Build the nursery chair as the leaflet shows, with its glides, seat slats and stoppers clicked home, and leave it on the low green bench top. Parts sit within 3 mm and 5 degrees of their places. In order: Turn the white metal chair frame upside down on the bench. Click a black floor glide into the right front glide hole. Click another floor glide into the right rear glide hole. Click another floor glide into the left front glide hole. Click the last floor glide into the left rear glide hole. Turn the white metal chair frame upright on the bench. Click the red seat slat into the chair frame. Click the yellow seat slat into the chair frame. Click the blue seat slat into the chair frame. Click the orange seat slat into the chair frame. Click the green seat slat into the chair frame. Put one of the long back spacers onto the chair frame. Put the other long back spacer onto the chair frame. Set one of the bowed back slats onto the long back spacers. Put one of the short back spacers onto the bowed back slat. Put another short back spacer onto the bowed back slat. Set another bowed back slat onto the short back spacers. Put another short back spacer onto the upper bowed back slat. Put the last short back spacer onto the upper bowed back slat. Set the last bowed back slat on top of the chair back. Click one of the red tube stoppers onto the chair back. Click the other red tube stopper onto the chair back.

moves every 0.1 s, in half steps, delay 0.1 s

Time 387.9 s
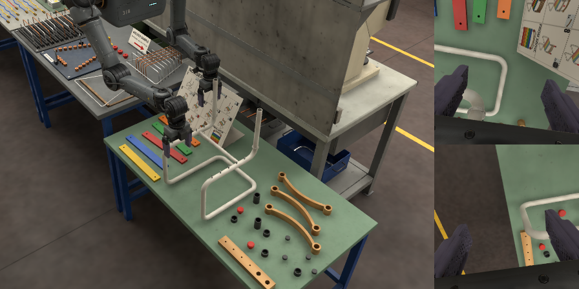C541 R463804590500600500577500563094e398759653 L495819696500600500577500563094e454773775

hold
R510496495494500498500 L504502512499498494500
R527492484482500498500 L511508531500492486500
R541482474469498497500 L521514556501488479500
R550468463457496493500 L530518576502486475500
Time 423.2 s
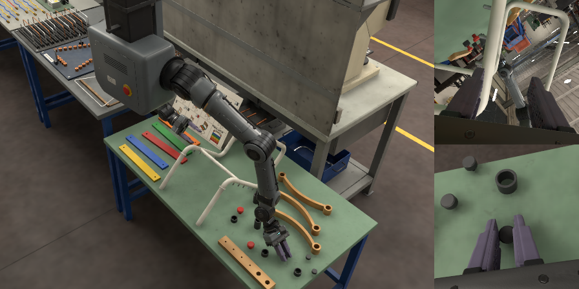C541 R577894525544571445422499437021e540766557 L480862680572515432555428542056e375794722

R500456504499498502500
R497456527500488512500
R489472555498476525500
R488488573497466534500e518466502
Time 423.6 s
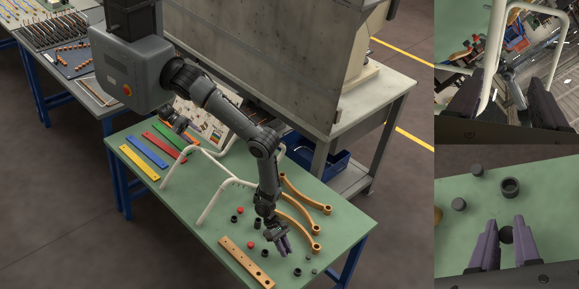C541 R576886529543574448427494432021e543756552 L480862679572515432555428542056e375794722

R497498579498462539500e519476512
R512498574500460540500
R524490566500458540500
R537480557501458539500
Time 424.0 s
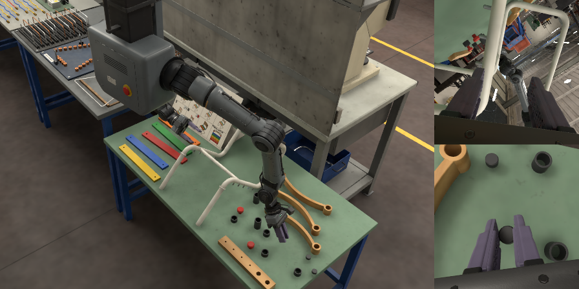C541 R577885545534584458455476414021e546751554 L480862680572515432555428542056e375794722

R546472554502458537500
R556462550504456538500
R561452546507454538500
R560438543509456534500
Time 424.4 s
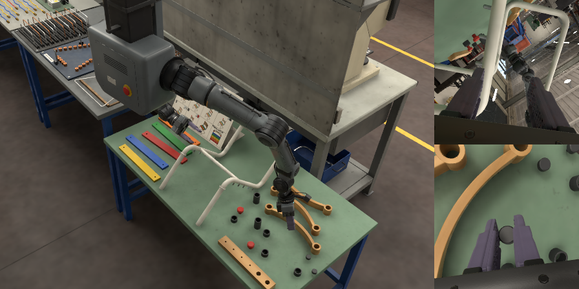C541 R588877557520593470494470405021e549745555 L480862680572515432555428542056e375794722

R555426545510456533500
R543416551512458529500
R531410556514460526500
R513406558515464521500
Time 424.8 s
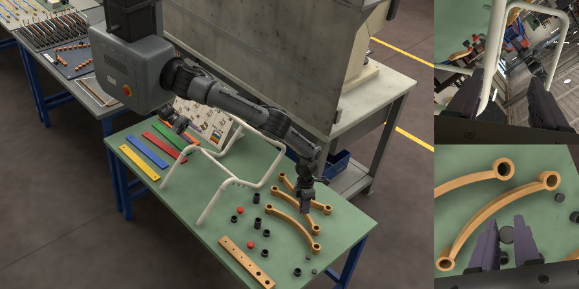C541 R599860568505598482532481407021e550737554 L480862680572515432555428542056e375794722

R494406561514468519500
R475410565515472514500
R462414566514476511500
R451420566512478508500
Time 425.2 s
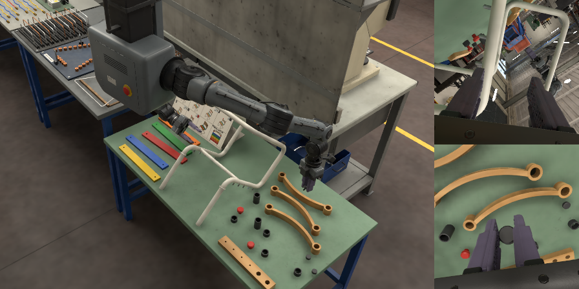C541 R596839582496600494554497416021e548730548 L480862680572515432555428542056e375794722

R444424569512482508500
R437428569511484505500
R433432567511486505500
R429436566509488504500
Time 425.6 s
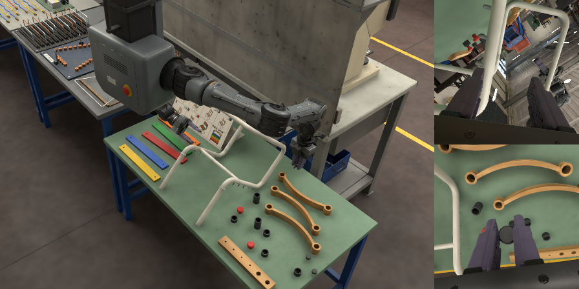C541 R584822597493600502566506425021e545727543 L480862680572515432555428542056e375794722

R426440567511488502500
R423442567509490501500
R422446566509492501500
R425450561509492501500
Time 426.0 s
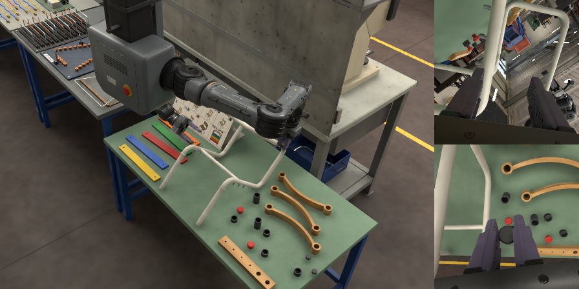C541 R568808611491599509572512431021e543725541 L480862680572515432555428542056e375794722

R431454555507492500500
R446466544507494500500
R462478530
R480488516502498501500
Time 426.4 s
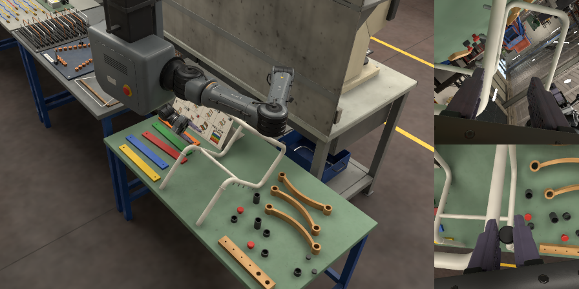C541 R554800622491599514575516436021e544724542 L480862680572515432555428542056e375794722

R494496506
hold
hold
R502512511
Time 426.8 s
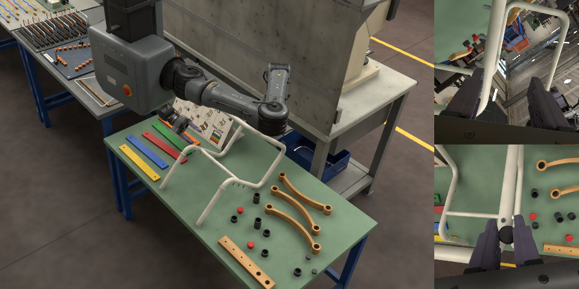C541 R553798623491599514576516437021e545724543 L480862680572515432555428542056e375794722

R503522521
R504524524
R504522519
R502514511
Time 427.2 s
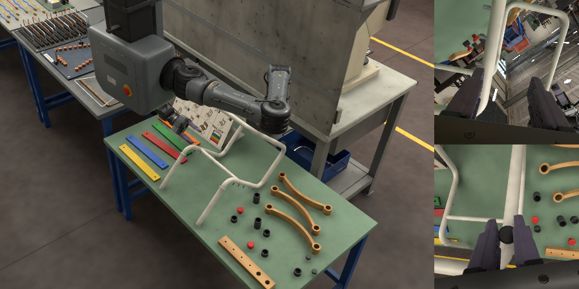C541 R553803628490599514576516437021e548725547 L480862680572515432555428542056e375794722

R499506502
R495506497
R493510493
R493512493
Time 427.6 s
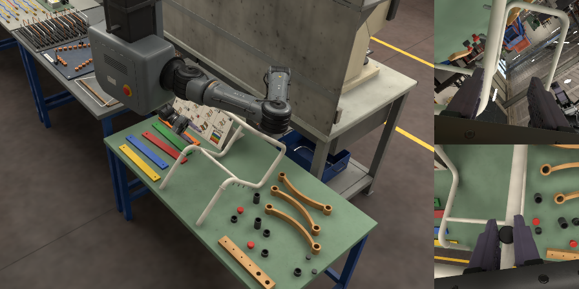C541 R553805628491599514576516437021e548726547 L480862680572515432555428542056e375794722

R491512492
R490512494
R492510495
hold
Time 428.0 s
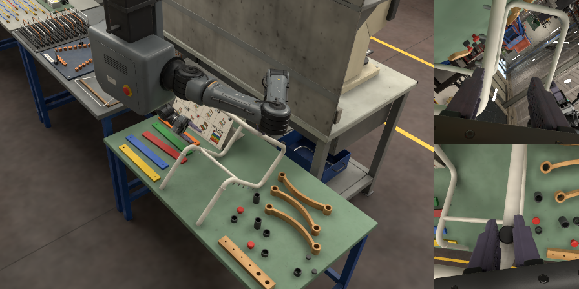C541 R551807626491599515576516437021e547726546 L481862680572515432555428542056e375794722

hold
R495508497499500502500
hold
R495508497500500500500
R498502499
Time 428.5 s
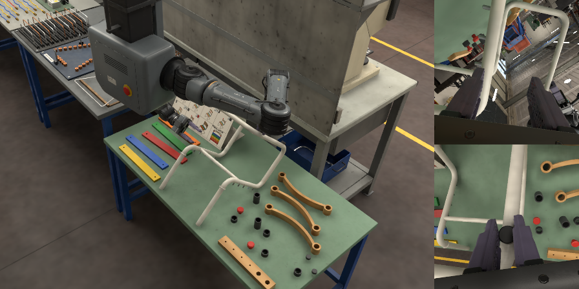C541 R551807626491598515575516436021e546726545 L481862680572515432555428542056e375794722

R502498501
hold
hold
hold
R502496501500500500515
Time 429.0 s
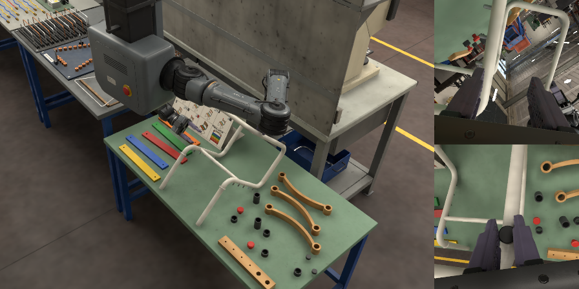C541 R551807626491599514575516436021e547726546 L480862680572515432555428542056e375794722

hold
hold
hold
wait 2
R498502499
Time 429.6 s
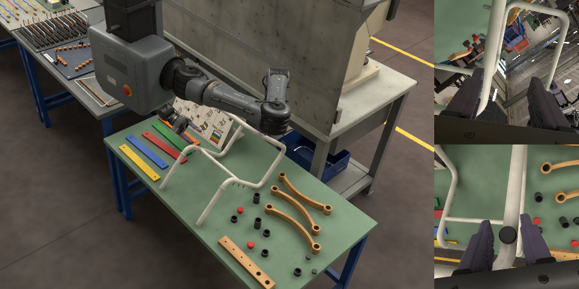C541 R552806627491598515575517436036e547726546 L480862680572515432555428542056e375794722

hold
hold
hold
R504476498
R508454495500502500494
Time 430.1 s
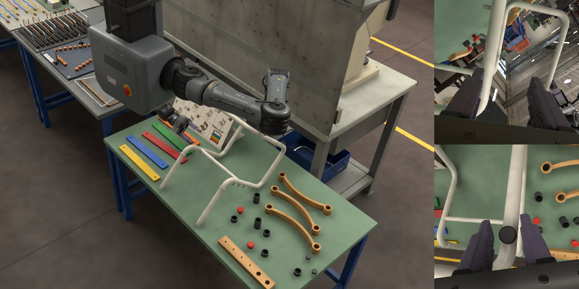C541 R552806626491599514575517436036e547726545 L480862680572515432555428542056e375794722

R524448492508512495500
R538456489517526492500
R545478486523540491500
R547504485525548490500
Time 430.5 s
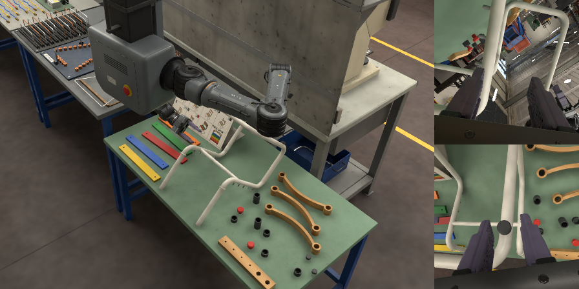C541 R558796624497597524566519428032e540723536 L480862680572515432555428542056e375794722

R547524483524552492500
R544540476520556494500
R539556468515558495500e466502468
R536570459508560498500e478504479
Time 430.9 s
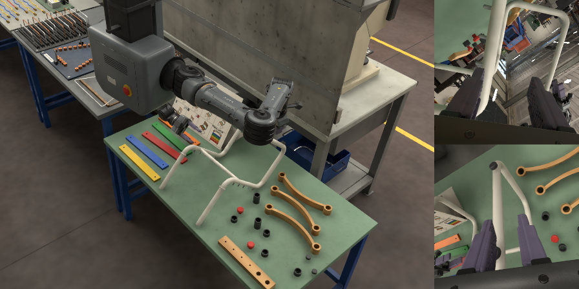C541 R568802620515592536534530411030e530723527 L480862680572515432555428542056e375795722

R534584448503560499500e489504491
R532592440498558499500
R529596429494554498500
R526594422491548496500
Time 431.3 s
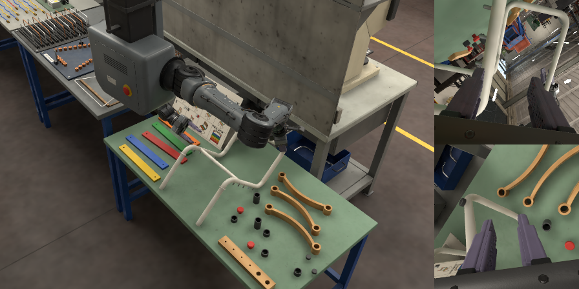C541 R575821608530591527493531405030e530723527 L480862680572515432555428542056e375794722

R524590418486544496500
R525588414484542495500
R526584412483538494500
R525580409483534494500
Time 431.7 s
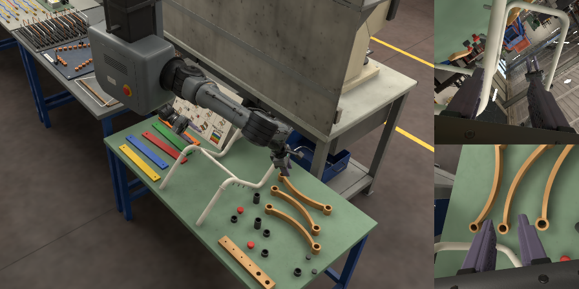C541 R581841589539592506462522410030e536726532 L480862680572515432555428542056e375794722

R526576407481532493500
R528574404479530491500
R528570404479526491500
R527568403479524491500
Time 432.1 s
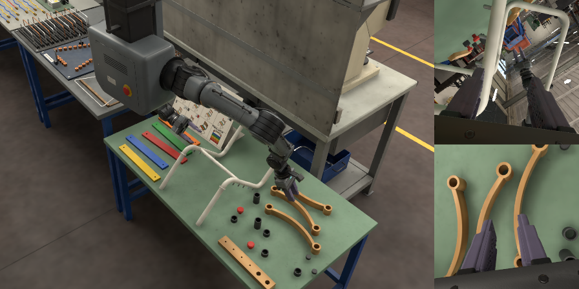C541 R587857569542589483443512419030e543733540 L480862680572515432555428542056e375794722

R528566401478524490500e531544556
R531562401479522489500e525554557
R532558402479520489500e514564552
R527558399478518490500
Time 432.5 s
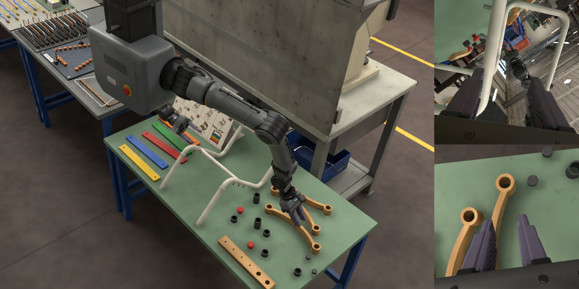C541 R594872547544581462430505429030e548745552 L480862680572515432555428542056e375794722

R525556406479516489500
R524554422482512491500
R515550450489506495500
R508542477
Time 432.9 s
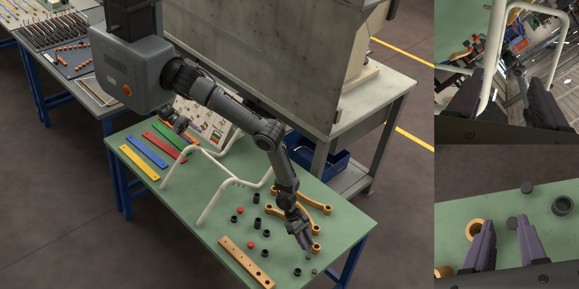C541 R600884528545572447423501436030e545763563 L480862680572515432555428542056e375794722

R502524494498502499500
R500508500
hold
hold
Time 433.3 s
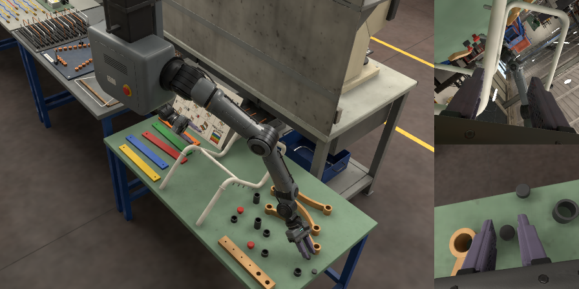C541 R600889526545570445422501437030e543767566 L480862680572515432555428542056e375794722

R503512499
R507522497501498503500
R504526498
R505520496
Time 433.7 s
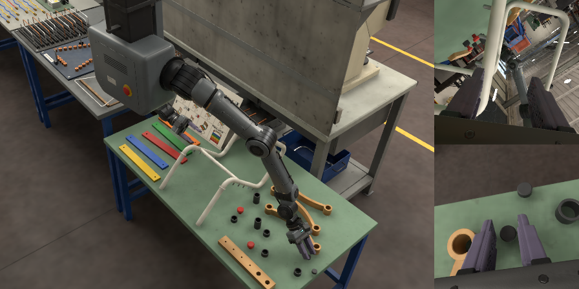C541 R601892526545571446423500436030e541773568 L480862680572515432555428542056e375794722

R503512499
hold
hold
R501498498500500500470
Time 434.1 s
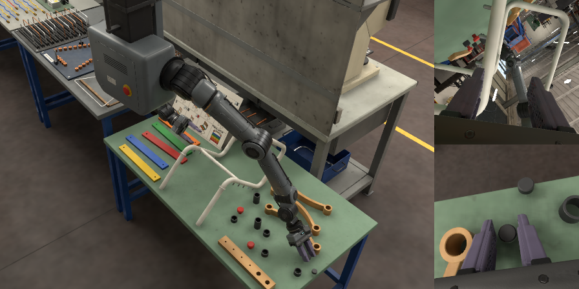C541 R601894525545571446423500436030e539775570 L480862680572515432555428542056e375794722

hold
R500500500
hold
hold
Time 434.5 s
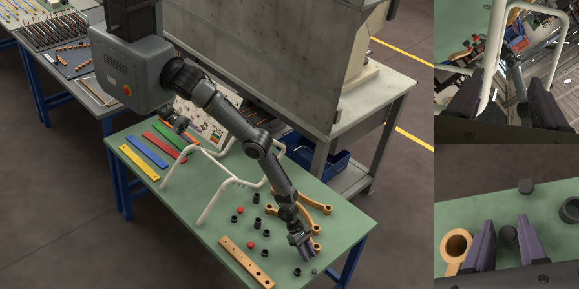C541 R602894525545571446423500436022e539775570 L480862680572515432555428542056e375794722

hold
hold
hold
R500476500
R500450504499498502500
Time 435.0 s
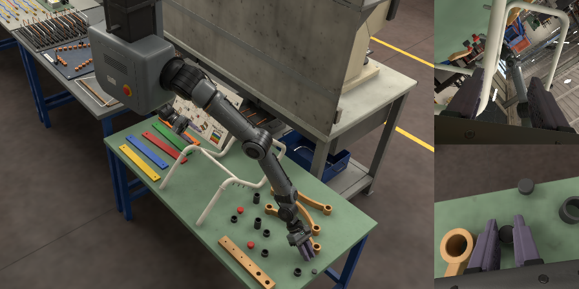C541 R601892526545571446423500436021e541772568 L480862680572515432555428542056e375794722

R499430521501490506500
R486424543504480512500
R477424566504470519500
R475426579503462521500
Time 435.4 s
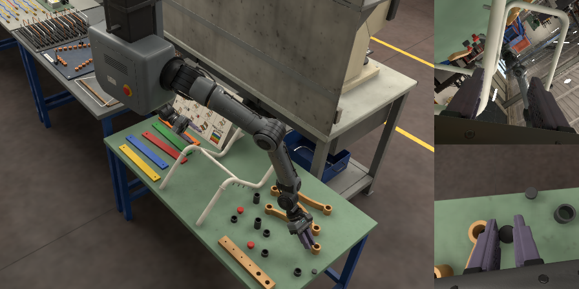C541 R599876534546576454433495426021e548749555 L480862680572515432555428542056e375794722

R476426589504458519500
R477428592506456520500
R480428594503454521500
R484428599504450519500
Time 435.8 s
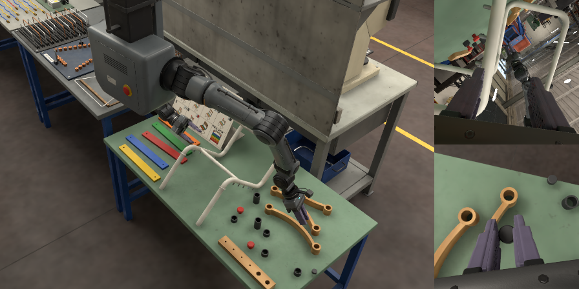C541 R594859554546584471462489408021e543733541 L480862680572515432555428542056e375794722

R485428605504448519500
R487430606504448519500
R492434609504446517500
R496438609503444514500
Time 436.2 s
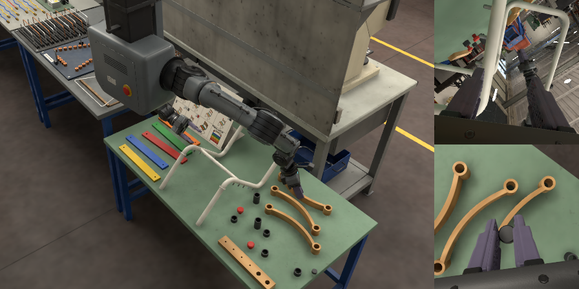C541 R591844577541591491502489401021e538727535 L480862680572515432555428542056e375794722

R497442612503446514500
R499448616504446512500
R502456618504446512500
R502462618504448512500
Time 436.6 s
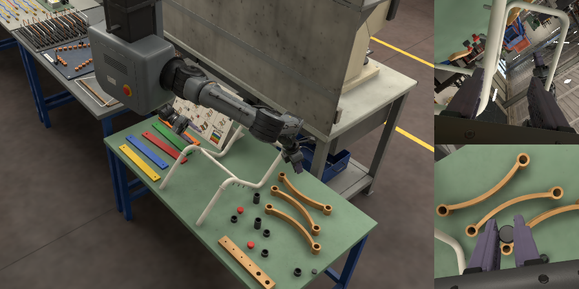C541 R591833603532594509544494410021e541727538 L480862680572515432555428542056e375794722

R501468620505450510500
R498478622503454509500
R493488622502458511500
R486494622502462511500e544510587
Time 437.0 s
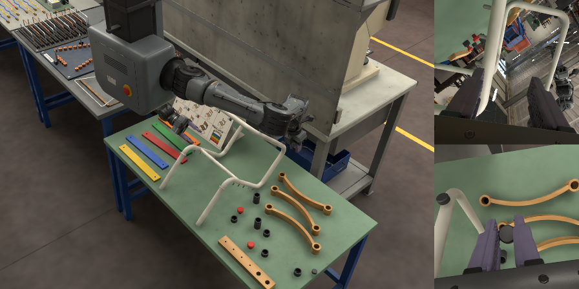C541 R590827630519596521573501431021e550731553 L480862680572515432555428542056e375794722

R476502618501470510500e539510594
R469506618499476509500e533512597
R456514612498484511500e526514600
R449516610498490511500
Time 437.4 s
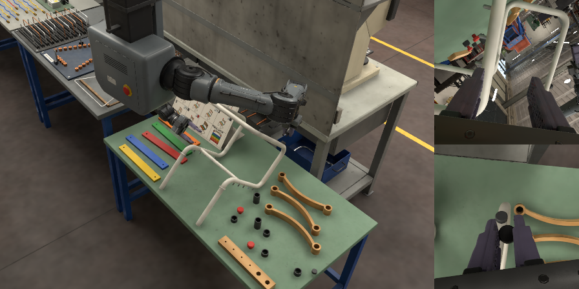C541 R583829656507597524584507446021e558733574 L480862680572515432555428542056e375794722

R440518601497494512500
R433518597495498511500
R426518593495502511500
R423516591496506509500
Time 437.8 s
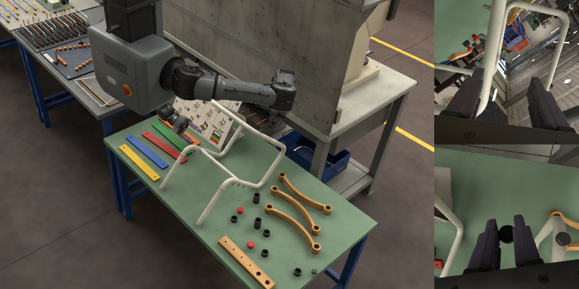C541 R569833678498598521584513448021e559738596 L480862680572515432555428542056e375794722

R417516585495508508500
R414514582495508508500
R415512576495510508500e477512587
R421510568493512507500
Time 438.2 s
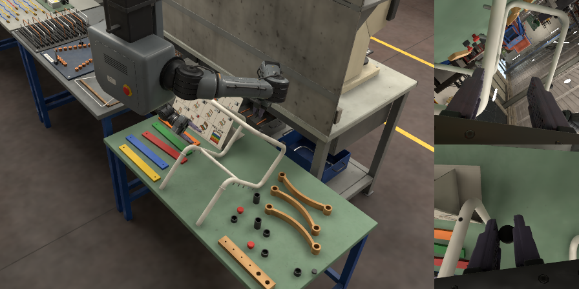C541 R552836694493598517580516443021e556741611 L480862680572515432555428542056e375794722

R439508551495510504500
R458506535498506503500
R479502518
hold
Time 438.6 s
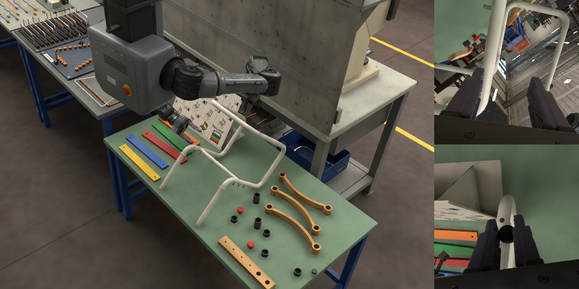C541 R540837704490598515576517437021e551744625 L480862680572515432555428542056e375794722

hold
hold
R502512508
R505524518499500502500
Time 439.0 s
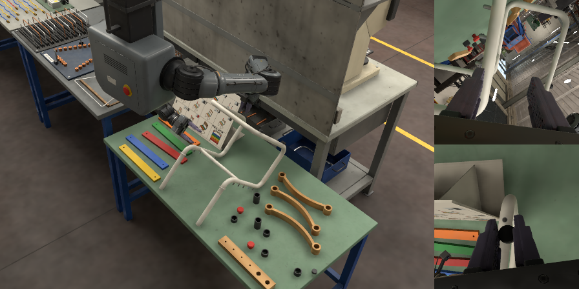C541 R540838705490598515576517437021e550744626 L480862680572515432555428542056e375794722

R505528522
R504522519
R502514508
R500508500
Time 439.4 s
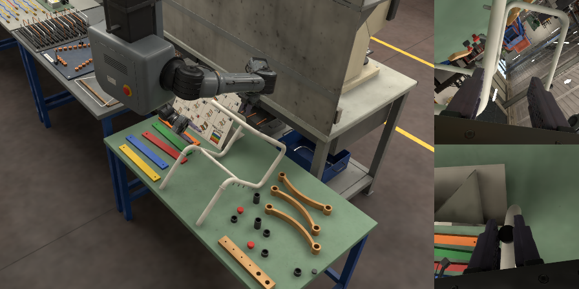C541 R541843709489598514576517437021e547747631 L480862680572515432555428542056e375794722

R495506497
R492510495
R492512495
R493512493
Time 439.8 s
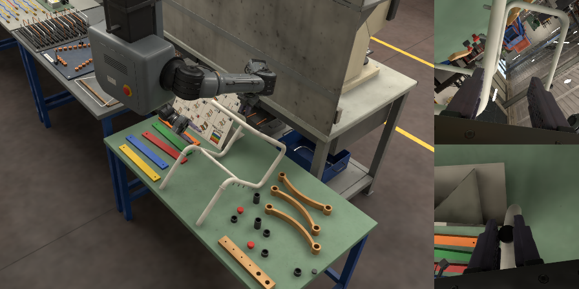C541 R540845708490598514576517437021e547748630 L480862680572515432555428542056e375794722

R493512493
R493510493
hold
hold
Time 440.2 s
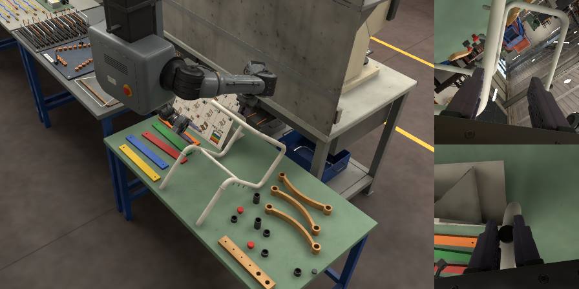C541 R539846707490598515576517437021e547748629 L481862680572515432555428542056e375794722

hold
R498504499
R502498501
hold
hold
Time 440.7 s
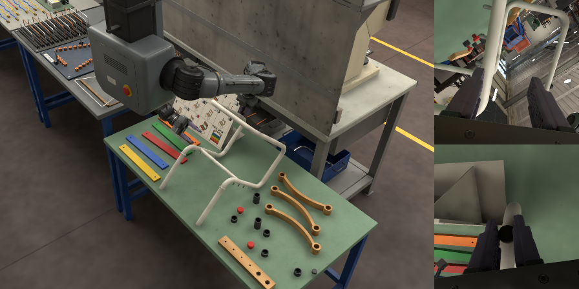C541 R539846707490598514576517437021e547748630 L480862680572515432555428542056e375794722

hold
R502498501500502500515
hold
hold
hold
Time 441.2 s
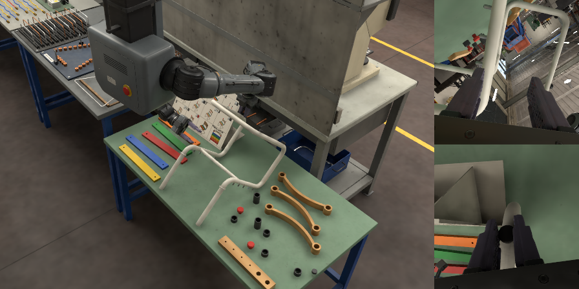C541 R539846707490599514576517437029e547748630 L480862680572515432555428542056e375794722

hold
hold
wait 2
R504476498 L503484502500498500500
R510452492 L508468505502496501500
